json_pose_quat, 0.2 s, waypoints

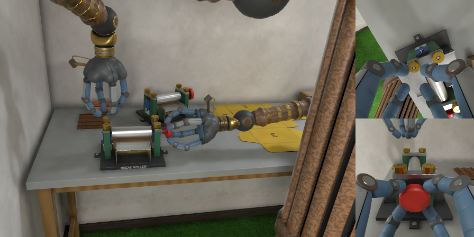R 436 287 91, 17 98 -11, 68 -20 -70, 49, tips 0 -34 177, 34 0 177, -1 34 178, -34 0 178. L 445 510 189, 0 0 -100, 98 19 0, 34, tips 0 27 179, 27 0 179, 0 -27 179, -27 0 179. Base. Camera -489 649 594, 84 -35 -41, -36 -93 6
{"right": {"position": [0.436, 0.287, 0.091], "rotation": [0.591, -0.711, -0.225, -0.308], "gripper": 0.049, "thumb": [0.000, -0.034, 0.177], "index": [0.034, 0.000, 0.177], "middle": [-0.001, 0.034, 0.178], "ring": [-0.034, 0.000, 0.178]}, "left": {"position": [0.445, 0.510, 0.189], "rotation": [0.000, -0.636, -0.772, -0.002], "gripper": 0.034, "thumb": [0.000, 0.027, 0.179], "index": [0.027, 0.000, 0.179], "middle": [0.000, -0.027, 0.179], "ring": [-0.027, 0.000, 0.179]}, "base": [0.000, 0.000, 0.000]}

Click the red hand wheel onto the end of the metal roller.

{"right": {"position": [0.437, 0.287, 0.092], "gripper": 0.034, "thumb": [0.000, -0.003, 0.159], "index": [-0.011, 0.001, 0.148], "middle": [0.000, -0.011, 0.149], "ring": [0.011, -0.001, 0.149]}, "left": {"position": [0.445, 0.510, 0.188], "gripper": 0.033, "thumb": [0.000, 0.026, 0.179], "ring": [-0.026, 0.001, 0.179]}}
